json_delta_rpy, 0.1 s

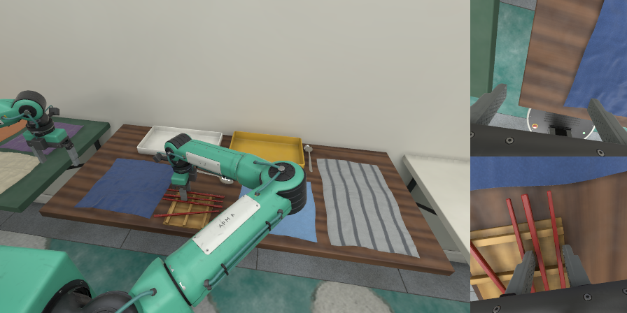R 565 -222 30, -1 -1 -100, 100 -4 -1, 38. L 562 212 142, 0 0 -100, 0 -100 0, 110. Base. Camera -41 -431 698, 78 4 -62, 8 -100 4

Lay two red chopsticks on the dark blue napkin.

{"right": {"position": {"x": -0.1, "y": 0.7, "z": -1.0}}}
